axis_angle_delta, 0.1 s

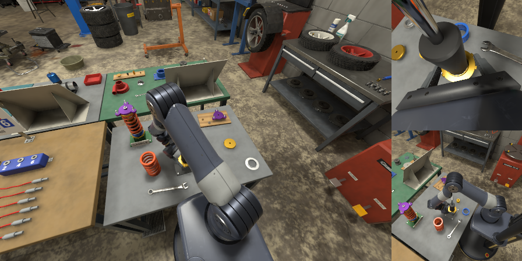R 387 88 83, -55 -50 -67, -67 74 0, 81. Base. Head -16 52. Camera 14 134 802, 60 -17 -79, -27 -96 0

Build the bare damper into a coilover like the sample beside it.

position: -0.2 0.0 -0.1; rotation: 0.00 0.00 -1.00 13.0; gripper: 7.2
base: 0.0 0.0 0.0
